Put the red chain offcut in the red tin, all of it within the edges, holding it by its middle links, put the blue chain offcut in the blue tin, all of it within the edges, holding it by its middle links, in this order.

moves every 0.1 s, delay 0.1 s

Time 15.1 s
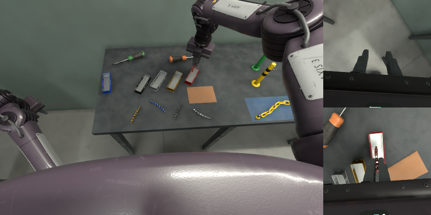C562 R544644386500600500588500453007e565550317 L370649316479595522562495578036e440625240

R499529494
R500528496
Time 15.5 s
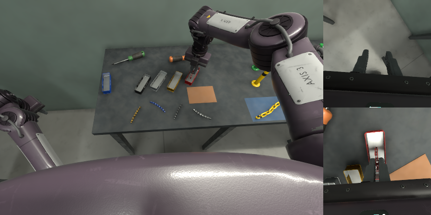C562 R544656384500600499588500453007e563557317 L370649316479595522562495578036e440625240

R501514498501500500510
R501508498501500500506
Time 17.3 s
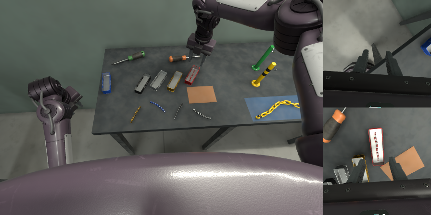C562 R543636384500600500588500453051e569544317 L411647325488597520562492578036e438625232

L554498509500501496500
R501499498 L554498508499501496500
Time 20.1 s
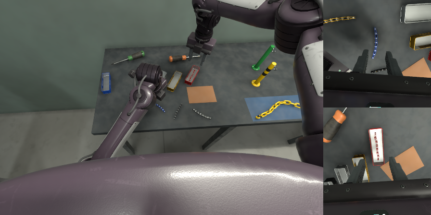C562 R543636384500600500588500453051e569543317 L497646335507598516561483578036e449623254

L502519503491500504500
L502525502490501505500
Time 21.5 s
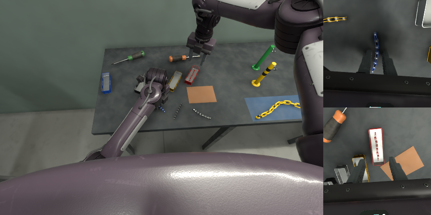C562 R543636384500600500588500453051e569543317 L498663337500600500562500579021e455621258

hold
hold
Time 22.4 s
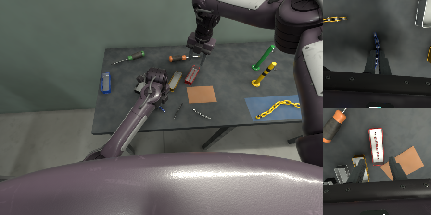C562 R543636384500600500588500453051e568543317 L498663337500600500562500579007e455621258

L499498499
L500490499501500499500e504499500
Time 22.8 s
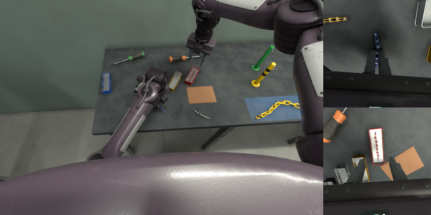C562 R543636384500600500588500453051e568544316 L498662337500600501562499579007e456621257

L493457503507508500500
L479461508507511502500
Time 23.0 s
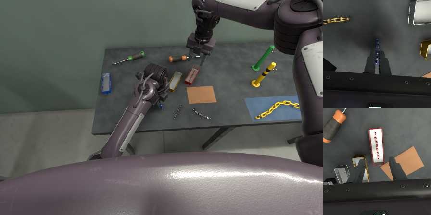C562 R543636384500600500588500453051e568544316 L497655337501600504564496577007e456621256

L464471514505512504500
L454484517503513504500
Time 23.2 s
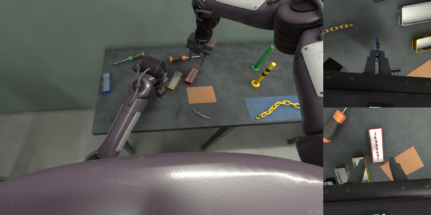C562 R543636384500600500588500453051e568544317 L494646339500600510570493571007e454621257

L450495519503513504500
L449500519504513505500
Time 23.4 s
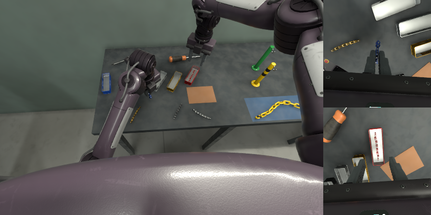C562 R543636384500600500588500453051e568544317 L484642343498599512577493564007e453621258

L449500518504513505500
L450499518504513504500
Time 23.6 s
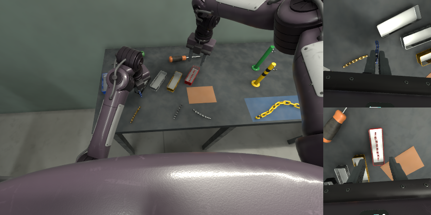C562 R543636384500600500588500453051e569544316 L473642347496599515583495555007e450621258

L450500519504513503500
L450500519504514503500
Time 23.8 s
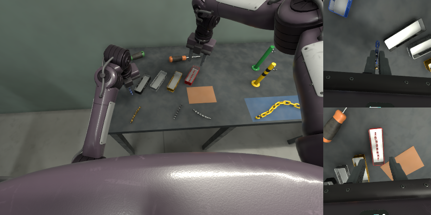C562 R543636384500600500588500453051e569544316 L462642351495598518588496546007e448621259

L451499519504514503500
L453499519504513503500
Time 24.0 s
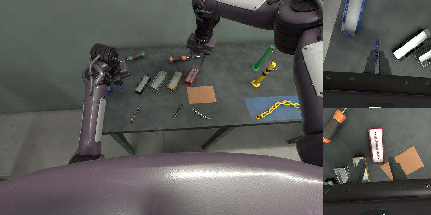C562 R543636384500600500588500453051e569544316 L450642356495598521593497536007e447621260

L456500517503511503500
L466499512503508502500
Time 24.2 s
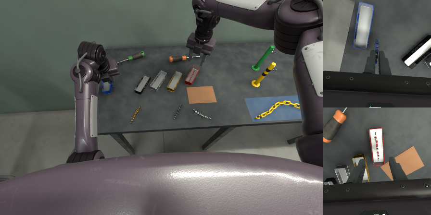C562 R543636384500600500588500453051e569544316 L440642360496597524596497527007e446620262

L477499508502506501500
L489499503
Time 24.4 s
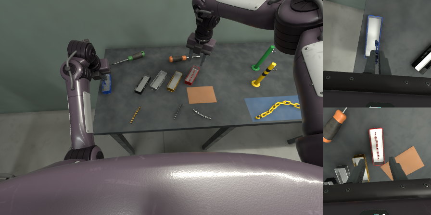C562 R543636384500600500588500453051e569544316 L432643363496596526598498520007e445619264

hold
hold
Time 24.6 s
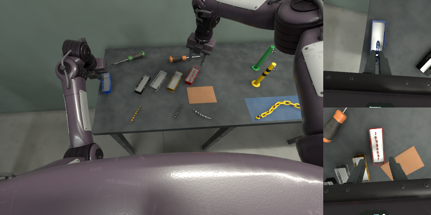C562 R543636384500600500588500453051e569543316 L429643364497596527598499517007e445619265

hold
hold
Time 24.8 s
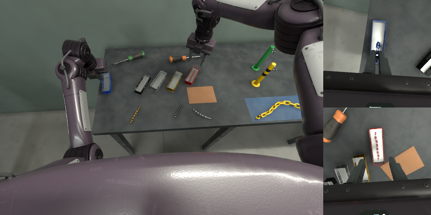C562 R543636384500600500588500453051e569543316 L429643364496596527598499517007e445619265

hold
R500499498 L501498499
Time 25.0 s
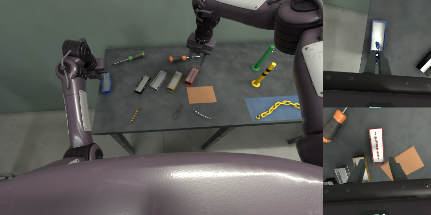C562 R543636384500600500588500453051e569543316 L429643364496596527598499518007e445619265

hold
hold
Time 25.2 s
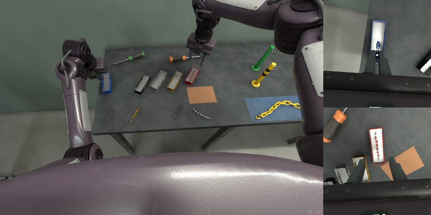C562 R543636384500600500588500453051e569544316 L429642364496596527598499518007e445619265

hold
hold
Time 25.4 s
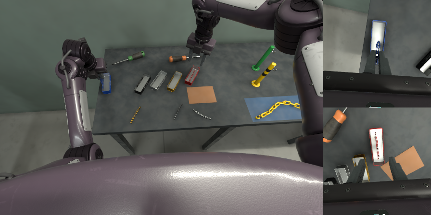C562 R543636384500600500588500453051e569543316 L429642364496596527598499518007e445619265

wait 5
L500505504497500499500
L499513509494500499500
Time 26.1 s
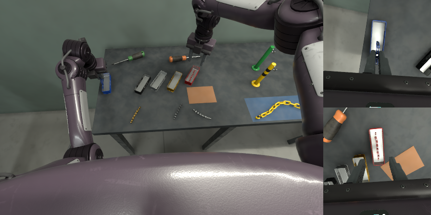C562 R543636384500600500588500453051e569544316 L429643365497596527598499518007e445619265

L498523512490500499500
L498529511488500499500
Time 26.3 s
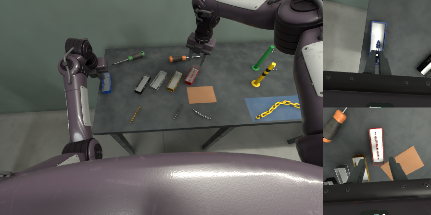C562 R543636384500600500588500453051e569543317 L429647367497598521598499518007e444617269

L499528505489500499500
L500524499491500499500
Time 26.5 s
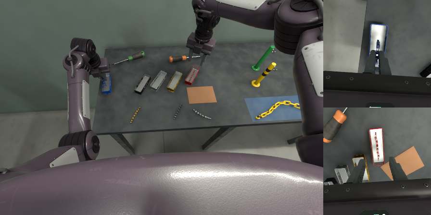C562 R543636384500600500588500453051e569543316 L429654369498599511598500518007e442614274

L501520497495500499500
L501516498498500499510
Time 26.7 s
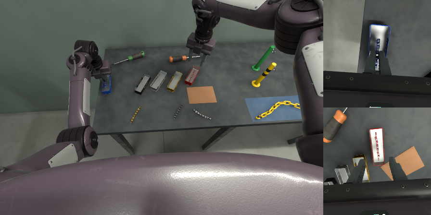C562 R543636384500600500588500453051e569543316 L429659369499600504598500518007e441612277

L500509498500500500506
L500502499
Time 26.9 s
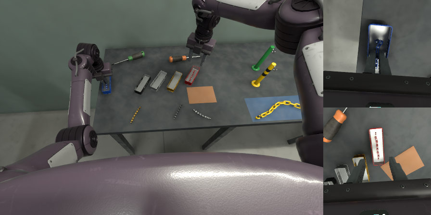C562 R543636384500600500588500453051e569543316 L429662369500600503598500518007e440611278

hold
hold
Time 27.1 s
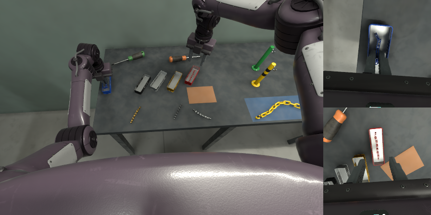C562 R543636384500600500588500453051e569543317 L429662369499600504598500518008e440611278

hold
hold
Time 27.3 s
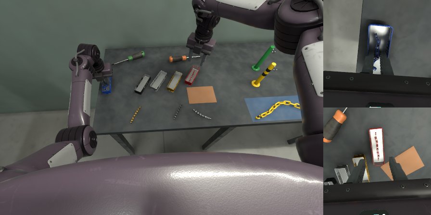C562 R543636384500600500588500453051e569543316 L429663369499600504598500518013e440611277

hold
hold
L500491499
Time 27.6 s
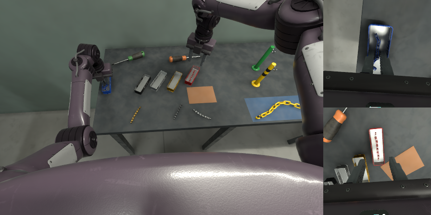C562 R543636384500600500588500453051e569543316 L429662369499600504598500518013e440612277

L500482499500500500538
L500474500503500500500
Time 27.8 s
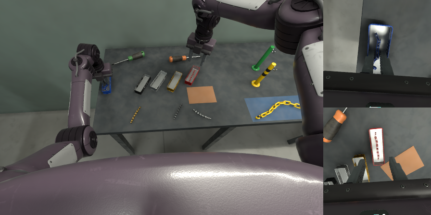C562 R543636384500600500588500453051e569543316 L429661369499600504598500518013e440611277

L501469501507501501500
L500464501511501501500e505502498
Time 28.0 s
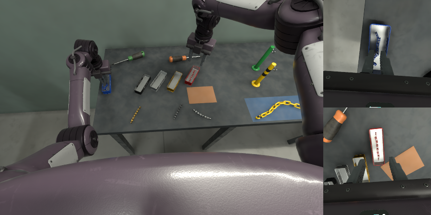C562 R543636384500600500588500453051e569543316 L429656369499600506598499518013e441612277

L499462501512500501500
L500469501509499501500
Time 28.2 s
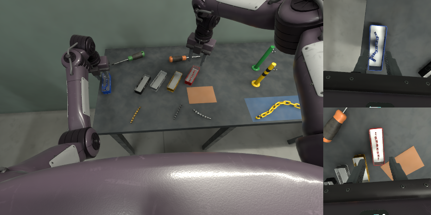C562 R543636384500600500588500453051e569543316 L429648370498599514599499517041e442613276

L500479501506500501500
L500490500
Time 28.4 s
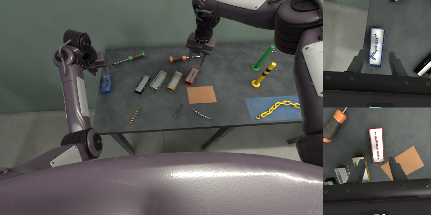C562 R543636384500600500588500453051e569543316 L429641370497598521598499518051e444613275

L500497499501500500500
L500499499
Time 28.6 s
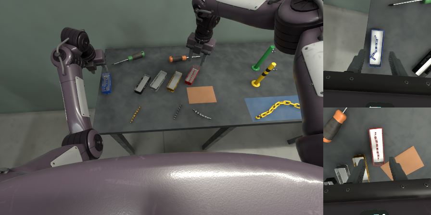C562 R543636384500600500588500453051e569543316 L428638371497597524599499517051e444614275

hold
hold
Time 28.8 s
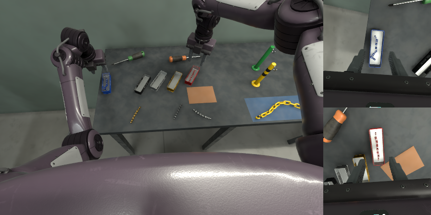C562 R543636384500600500588500453051e569543316 L428638371497597524598499517051e444614274

hold
hold
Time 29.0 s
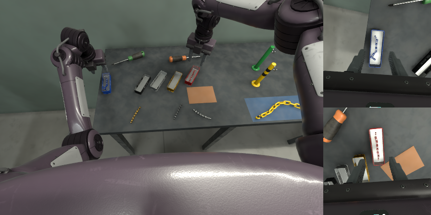C562 R543636384500600500588500453051e569543316 L428638371497597524598499517051e444614274

hold
hold
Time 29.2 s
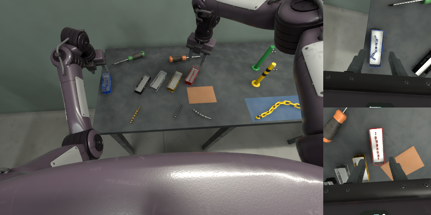C562 R543636384500600500588500453051e569543316 L428638371497597524598499517051e444614274

hold
hold
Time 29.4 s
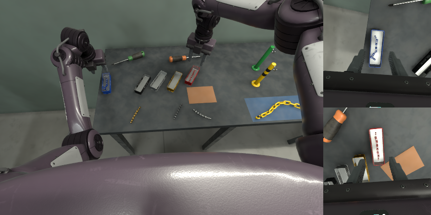C562 R543636384500600500588500453051e569543316 L428638371497597524598499517051e444614274

done
